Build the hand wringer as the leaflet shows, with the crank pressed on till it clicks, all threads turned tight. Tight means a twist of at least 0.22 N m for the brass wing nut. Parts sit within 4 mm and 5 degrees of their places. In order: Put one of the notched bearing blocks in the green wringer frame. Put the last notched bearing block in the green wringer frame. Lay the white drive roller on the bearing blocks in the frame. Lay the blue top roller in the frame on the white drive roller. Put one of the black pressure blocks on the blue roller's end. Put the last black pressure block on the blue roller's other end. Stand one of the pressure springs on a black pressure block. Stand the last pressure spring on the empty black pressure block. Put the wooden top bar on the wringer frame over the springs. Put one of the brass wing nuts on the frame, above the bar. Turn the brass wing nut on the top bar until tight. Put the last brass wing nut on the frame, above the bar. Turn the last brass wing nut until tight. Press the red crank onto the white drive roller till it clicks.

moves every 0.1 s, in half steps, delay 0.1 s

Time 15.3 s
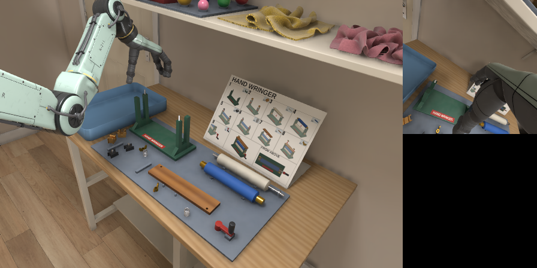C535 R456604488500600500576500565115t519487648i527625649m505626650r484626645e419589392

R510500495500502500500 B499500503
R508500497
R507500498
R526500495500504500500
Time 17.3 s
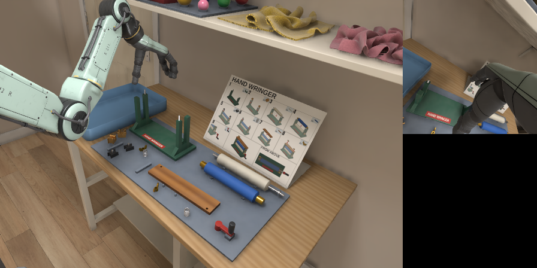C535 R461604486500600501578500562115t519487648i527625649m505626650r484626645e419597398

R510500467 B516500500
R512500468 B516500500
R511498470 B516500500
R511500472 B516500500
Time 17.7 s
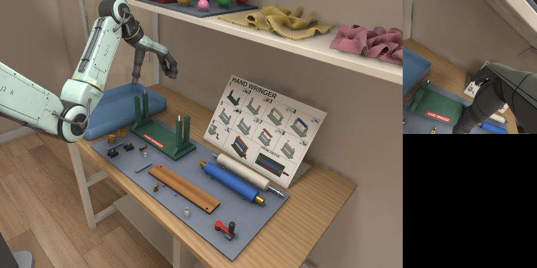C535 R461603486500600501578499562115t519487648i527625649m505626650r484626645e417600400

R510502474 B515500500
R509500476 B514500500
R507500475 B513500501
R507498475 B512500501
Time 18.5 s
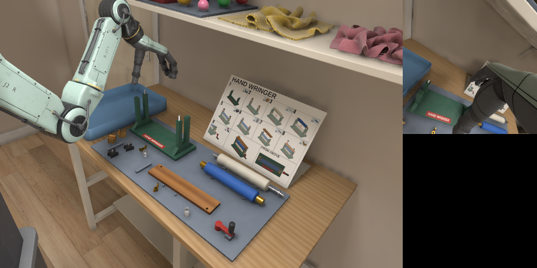C535 R461604486500600500578500563115t519487648i527625649m505626650r484626645e415604405

R504500491 B506500500
R501500492 B504500500
B502500500
hold
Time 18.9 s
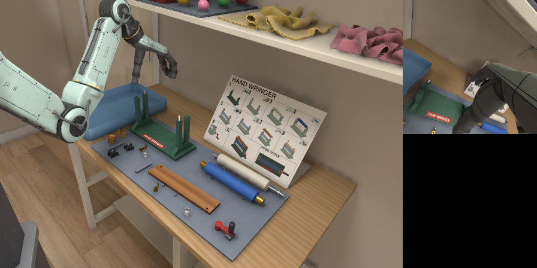C535 R461604487500600500578500563115t519487648i527625649m505626650r484626645e414605406

hold
hold
Ri498500500m500490500r500497500
Ri496500500m500464493r500471500
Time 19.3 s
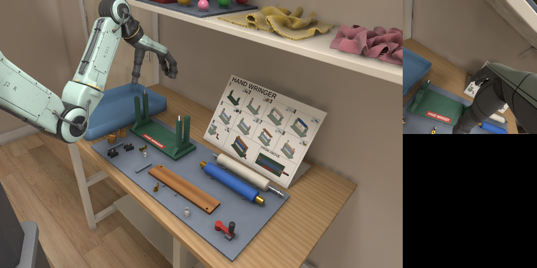C535 R461603486500600500578500563115t519487648i527625649m505626650r484626645e414605406

Ri494500499m501438469r501436480
Ri494500499m502442451r502431450
Rm503466450r503455442
Rr502485459
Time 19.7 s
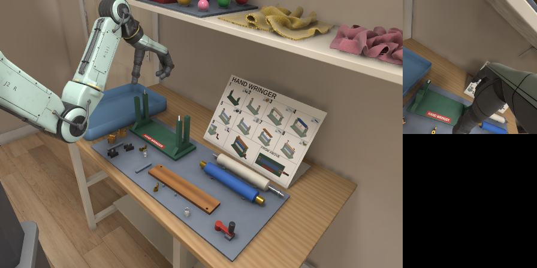C535 R461604486500600500578500563088t519487647i521625648m506564620r485562624e414605406

hold
Rm500500496r500500493
Rr500501495
Rr500501497
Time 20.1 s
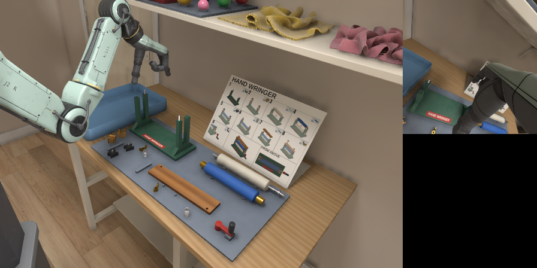C535 R461604487500600500578500563082t520487648i519625648m508553590r487547583e414605406

hold
hold
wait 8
R481518495500490500500t500501500i500494502
R459538489500480500500t500504501i500489502
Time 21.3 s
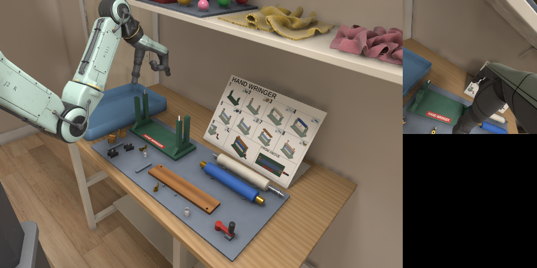C535 R461604486500600500577500563083t520487647i519625648m507553589r487548580e414605406

R444554485500472500500t500507501i500487501
R434562483500468500500t500510501i500488500
R433566485500466500500t500511500i500490500
R435568491500466500500t500511500i500490500
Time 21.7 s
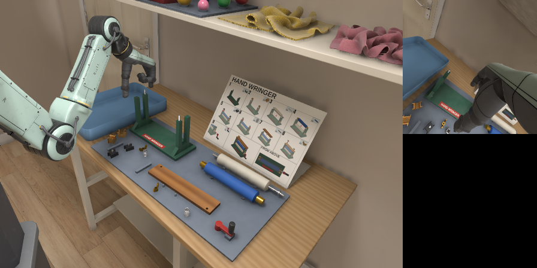C535 R448616483501600500562500579065t520496649i519609650m507553589r487548580e408612396

R441570499501466503500t500510500i500489500
R444570507501466503500t500510500i500489500
R449572517500466500500t500511500i500489500
R453574527500466500500t500511500i500489500
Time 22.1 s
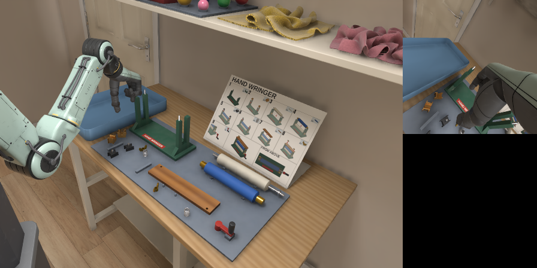C535 R435632484500600500539500592046t520509649i520595650m507553589r487548580e402618385

R459578534501466503500t500511500i501489500
R466578539502466501500t500510500i500495500
R476580540502466501500t500510500i500495500
R484576541502468501500t500501500i500499500
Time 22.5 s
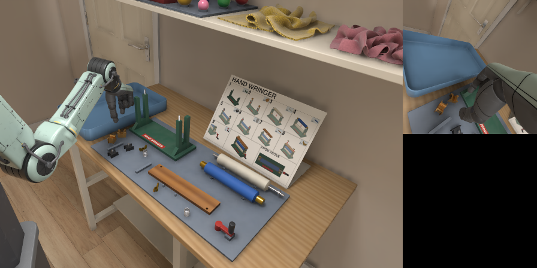C535 R426649491500600500513500599027t520522649i520585650m508553589r487548580e400619383

R495562535502474501500t500509498i501486497m500500499r500500498
R501546526502482501500t500501500i500498500m500500501r500500499
R503524514502490501500t500503500r500500501
Rt500506500i500497500m500500501r500500501
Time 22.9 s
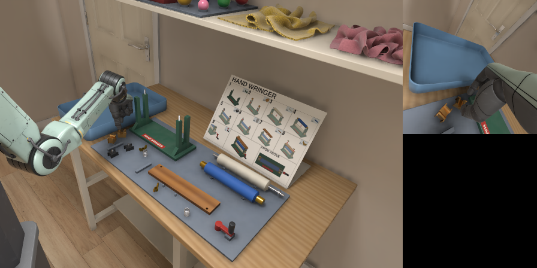C535 R424661497500600500497500600017t520529648i521577649m508553589r487548579e402617387

Rt502522495i503479494m500500496r500500497
Rt500501500i500502500m501500500r500500499
R500502500m500500501r500500501
R500518500i498515503r500500502
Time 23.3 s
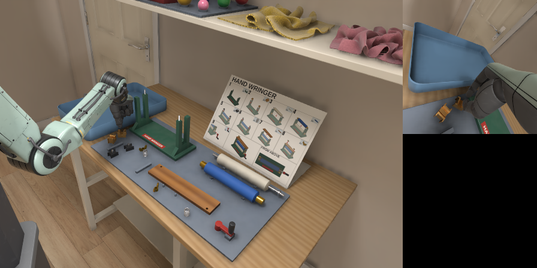C535 R425662498500600500495500600005t520538647i522572648m508553588r487548578e403617388

R498534499
R498536499
R500528500
R500526500
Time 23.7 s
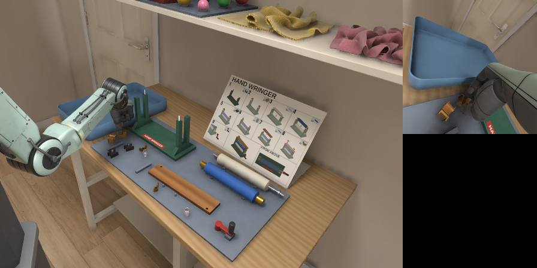C535 R425668498500600500495500600018t520530648i520582650m508553590r487548580e402617387

R500524500
R500514500
hold
hold
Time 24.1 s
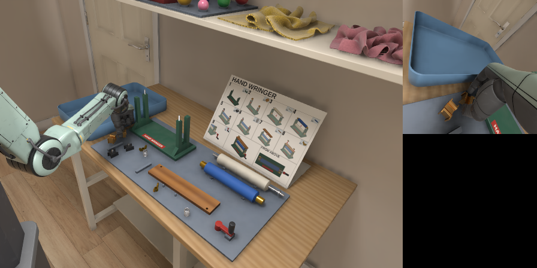C535 R425672498500600500495500600018t520530648i520582650m508553590r487548580e402617387

Rt500501500i499500500
Rt500505500i500496500
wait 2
Rt500503500i500496500
Rt500503500i500496500
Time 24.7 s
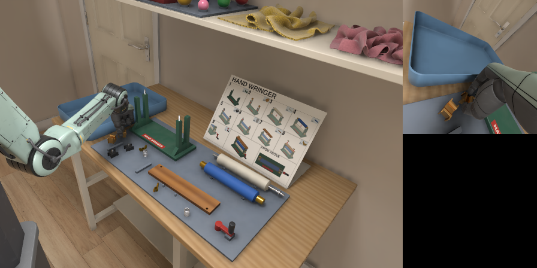C535 R425672498500600500495500600012t520535648i521579650m508553590r487548580e402617387

Rt500503500
Rt500504500i501496500
Rt500499500i501496500
Rt500501500i500499500
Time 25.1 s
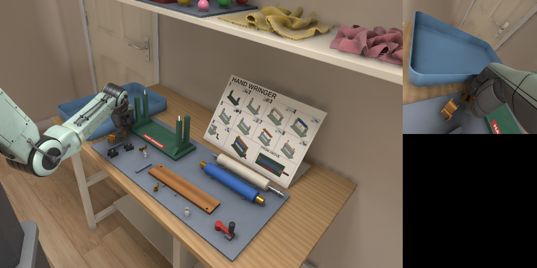C535 R425672498500600500495500600008t520537649i521575650m508553590r487548580e402617387

Rt500505499i500496499m500500498r500500498
Rt501510497i501493497m500500496r500500496
hold
Rt501510498i501492498m500500496r500500496
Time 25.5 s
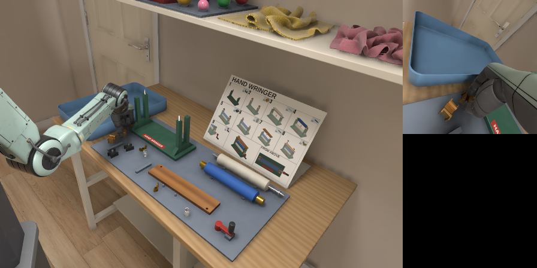C535 R425672498500600500495500600006t520538649i521573650m508553588r487548578e402617387

Rt501507499i501493499m500500496r500500497
Rt500504500i500496500m500500496r500500497
Ri500497499m500500496r500501497
R500498500
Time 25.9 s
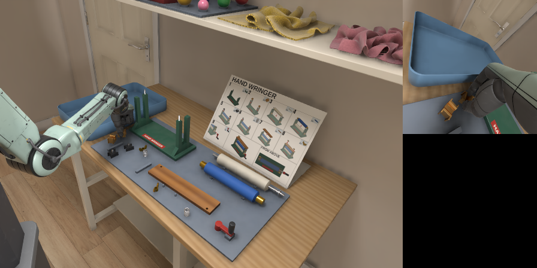C535 R425672498500600501495499600005t520538649i521573650m508553583r487548573e402617387

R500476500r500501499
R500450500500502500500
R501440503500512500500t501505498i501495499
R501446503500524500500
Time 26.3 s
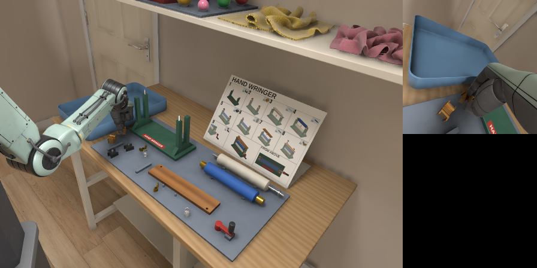C535 R425667498500600501496499600005t520539649i521574650m508553580r487550571e402617387

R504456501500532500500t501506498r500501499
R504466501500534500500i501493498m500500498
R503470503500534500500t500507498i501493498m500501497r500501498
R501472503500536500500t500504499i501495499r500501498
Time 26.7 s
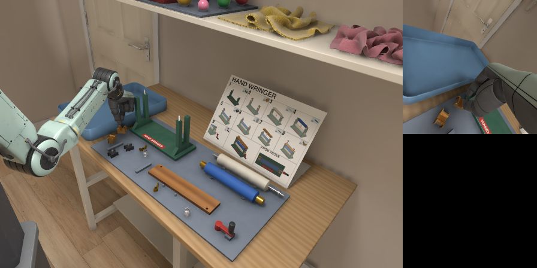C535 R425657498500600501518499598000t521543647i522569649m508553580r487550571e400617387

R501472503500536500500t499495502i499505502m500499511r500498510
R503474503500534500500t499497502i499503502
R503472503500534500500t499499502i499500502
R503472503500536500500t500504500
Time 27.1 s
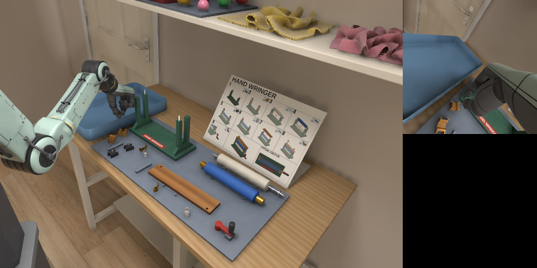C535 R426651499500600502544499590000t520542648i522570650m508552587r487549578e398617388

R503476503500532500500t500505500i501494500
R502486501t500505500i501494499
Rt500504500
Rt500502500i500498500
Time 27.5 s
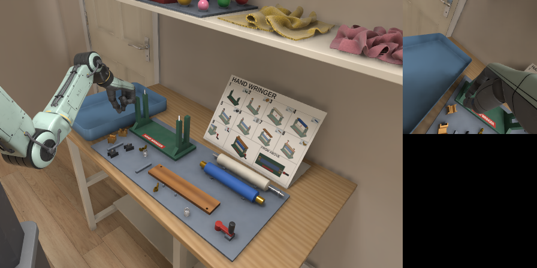C535 R426646500500600502562499579000t520547649i522565651m508552589r487549580e397616391

R500500500500500500500t500503499i500495499r500500499
R500510500t500503499i501494499m500500497r500500497e500510500
R500526500t501508497i502491497m500500496r500500496e500526500
R500538500t501504499i501495499r500500496e500538500
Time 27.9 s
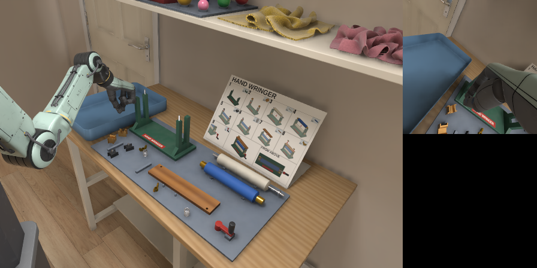C535 R427646499500600502562499579000t519547649i522563650m508552589r487549579e397617391

R500538500t500504499m500500496r500500497e500540500
R500528500r500501497e500530500
Rt500504499i500498499e500514500
Rt500504499i500499500m500500501r500500501
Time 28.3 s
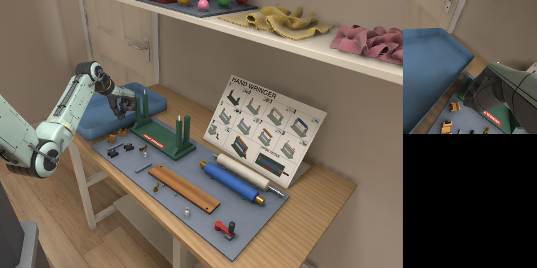C535 R427654499500600502561499579000t519547649i523561650m508552584r487549575e397624391

Rt500503499i500501500m500500503r500499502
Rm500500504r500499504
Rt500504499
Rt500504499m500500502
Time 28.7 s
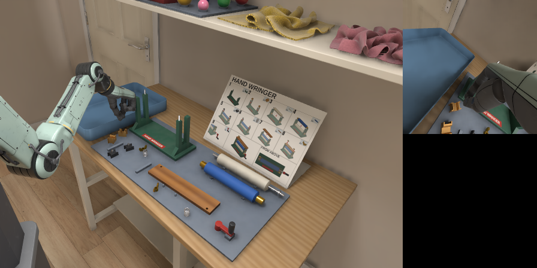C535 R427654499500600502561499579000t519546649i523561650m508552586r487549576e397625391

Rr500500501
Rt500503499i500502501m500500501r500500501
Rm500500501r500500501
hold
Rt500505498i500498499m500500499r500500499
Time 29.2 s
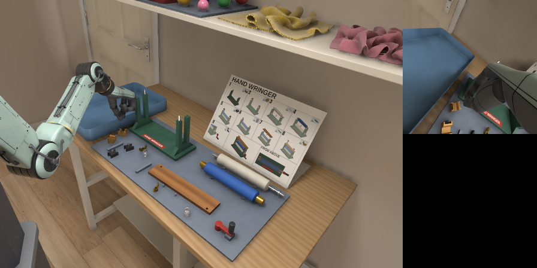C535 R427654499500600502561499579000t519546649i523562650m508552588r487548578e397625391

Rm500500498r500500498
Rm500500497r500501497
R500502500500498500500t500504499i500501500
R498508499499486497500t500498500i499507502m500501500r500500501
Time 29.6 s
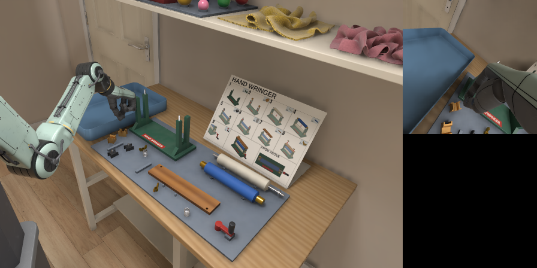C535 R427654499500600502561499579000t519546649i523560650m508552586r487549576e397625391

R496514500499474497500t500489500i498517502m500500503r500499503
R496516500499468497500t500483500i497522501m500500504r500499504
R497516501499468497500i498518500
R498516499499468497500t500492500i499509499
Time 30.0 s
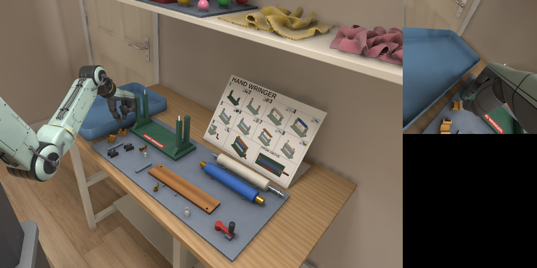C535 R426657499501600501547499588007t519537649i521574652m508552588r487548579e398625390

R496518499499468497500t500498500
R496518500499468497500
R497516501499470497500
R497514501499470497500t500501500
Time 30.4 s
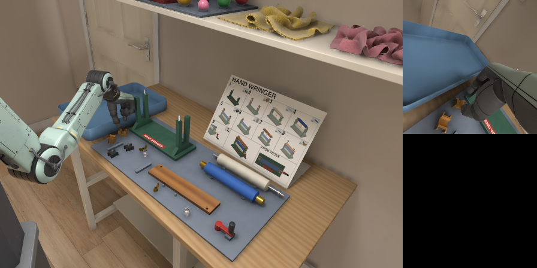C535 R425661499504600500524499597019t519529649i520583651m508552589r487548580e399626388

R496514499499474497500
R498508499498486499500
hold
hold
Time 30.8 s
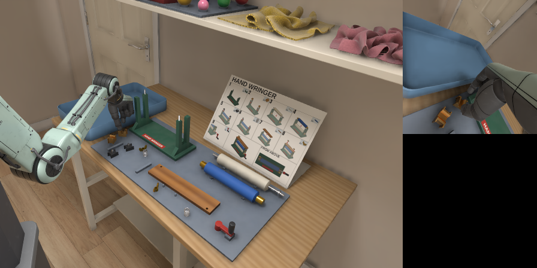C535 R425663500505600500507500600019t519530649i520583651m508552589r487548580e401625389

R500504500
R501518498502498501500
R501532498
R501534498
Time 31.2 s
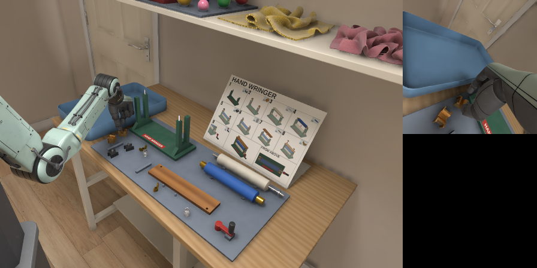C535 R425665500505600500506500600018t519530649i520583651m508552589r487548580e401625388

R501530498500500500500
R501528498
R500524500
R500514500
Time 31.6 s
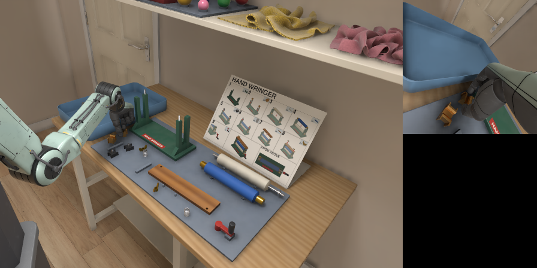C535 R425672499505600500505500600018t519530649i520583651m508552589r487548580e401626387

hold
Ri499500500
hold
Rt501502500i500498500
Rt501506500i501494500
hold
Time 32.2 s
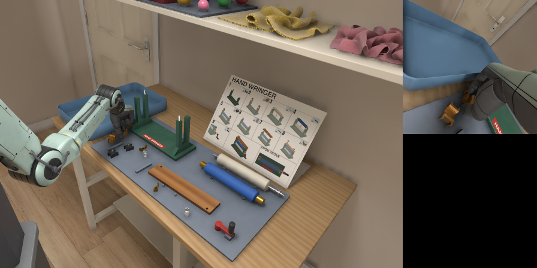C535 R425674499505600500505499600018t519530649i520583651m508552589r487548580e400626387

Rt500505500i501493500
Rt500504500i501494500
Rt500499500i501493500
Ri501492500
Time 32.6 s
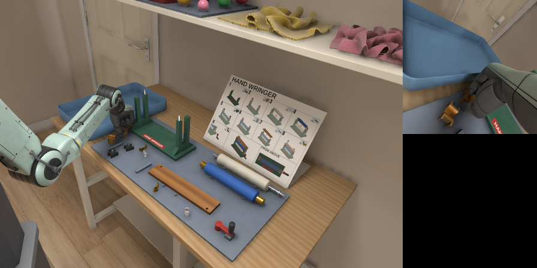C535 R425674499505600500505499600010t520536649i521577651m508552589r487548580e400626387

Rt500504499i500494498
Rt500510498i501491497m500500497r500500497
Rt501515496i502488495m500500496r500500496
Rt501513497
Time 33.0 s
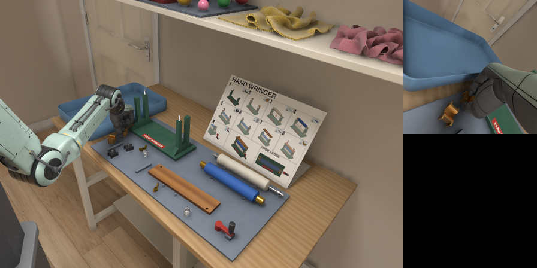C535 R425674499505600500505499600008t519536649i521574651m508552589r487548579e400626387

Ri502486496m500500496r500500496
Rm500500496
Rm500500496r500500497
Rm500500496r500501497
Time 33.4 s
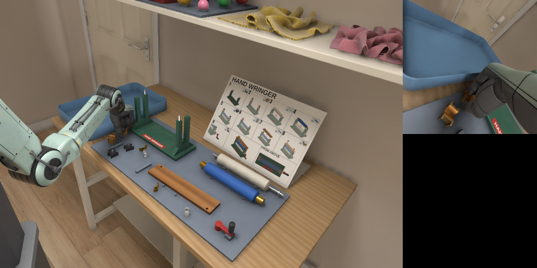C535 R425674499505600500506499600007t519537649i521574651m508553583r487548574e400626387

R500496500
R500474500m500500496r500501497
R501448503500502500500
R501438503504512500500t501513497m500501497r500501497
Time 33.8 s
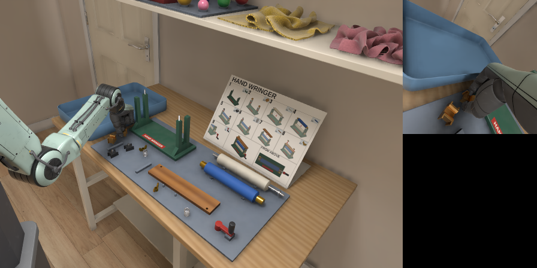C535 R425672499505600500505500600007t519537649i521574651m508553579r487549571e400626387

R497442501506524500500
R496452500506532500500
R497460501507534498500r500502499
R499466502507536498500
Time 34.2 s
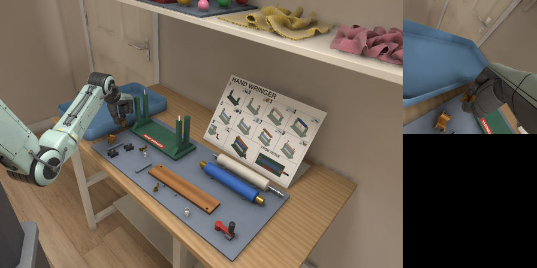C535 R425660500505600503521496598008t519537649i521574651m508554576r487550568e399626387

R499468502506536500500
R497468503506536500500
R499468504509536499500
R499468504509534499500
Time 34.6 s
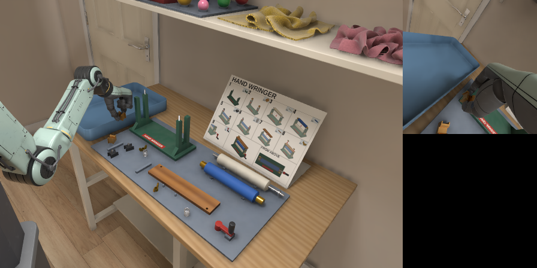C535 R425652500506600507547491588008t519537649i521574651m508554576r487552567e396626387

R499468504506534500500
R500470504506536500500
R502472505508536501500
R504472506508536501500
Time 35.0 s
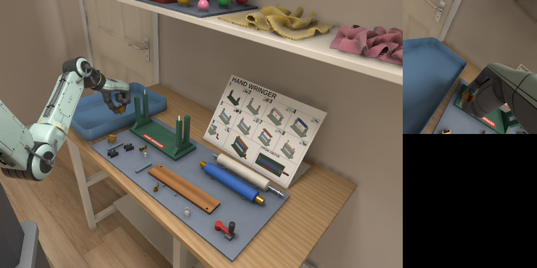C535 R425645501509599512569485571008t519537649i521574651m508554576r487552567e394625390

R506472507506534500500
R505474508506534500500
R507474509508536501500
R507474509508536501500
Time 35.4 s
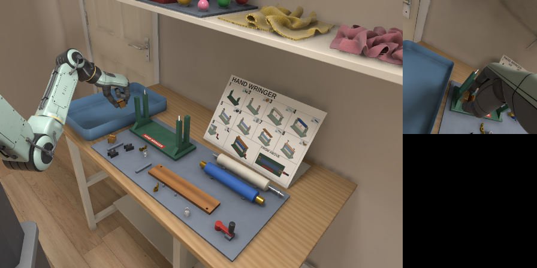C535 R426640503512598515586482549008t519537649i521574651m508554576r487552567e392623397

R507476509508534501500
R511478511507534503500
R513482511505536504500
R512482513505536504500
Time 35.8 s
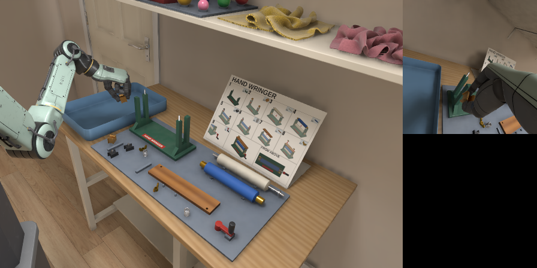C535 R428634505514597518596482522008t519537649i521574651m508554576r487552567e391618404

R512484513505536504500
R514486514504536506500
R517490513504536506500
R518492513502534505500
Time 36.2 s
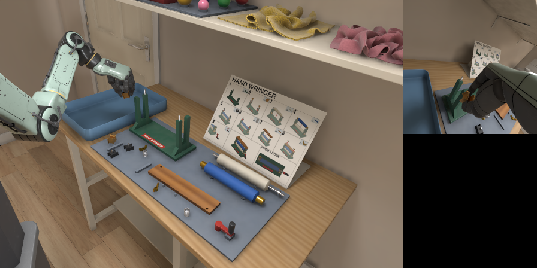C535 R431631508516597518599485494008t519537649i521574651m508554576r487552567e391611415

R518494513502534507500
R520496514503536510500
R520498514501536509500
R520498514498534510500
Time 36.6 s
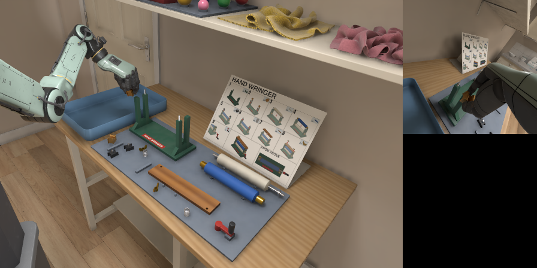C535 R435630511515598516594491467008t519537649i521574651m508554576r487552567e393602425

R523498513498534512500
R522500508496532511500
R521502506493528512500
R518502504493524512500t502513496i502487496
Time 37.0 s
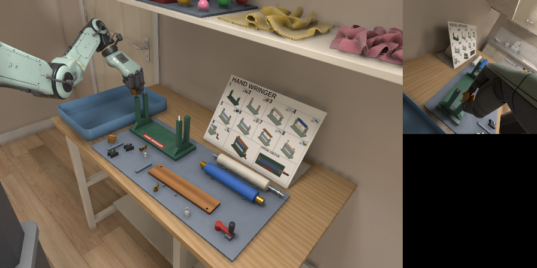C535 R440631513511599510583497444008t519537649i521574651m508554576r487552567e398588437

R514500503494518511500
R514502503495516509500
R510500502495514507500
R504498500
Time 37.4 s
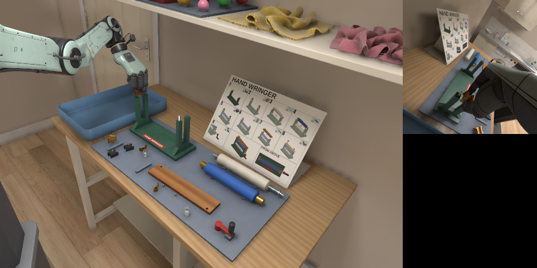C535 R443632514504600504573500431008t519537649i521574651m508554576r487552567e403572445

hold
hold
hold
R502504501500502500500
